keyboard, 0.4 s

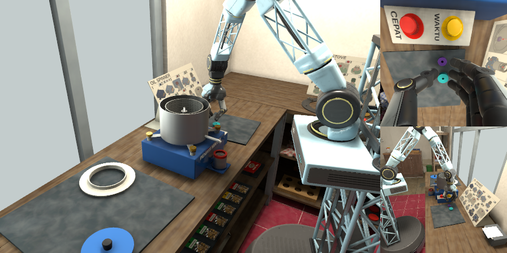R 122 655 1379, -3 100 1, -85 -3 53, 22, tips 0 -24 176, 30 22 178, 0 22 178, -30 22 178. Base. Camera 755, 1 46 89, 100 -1 0

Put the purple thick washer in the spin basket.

> d1 f31 s3 q1
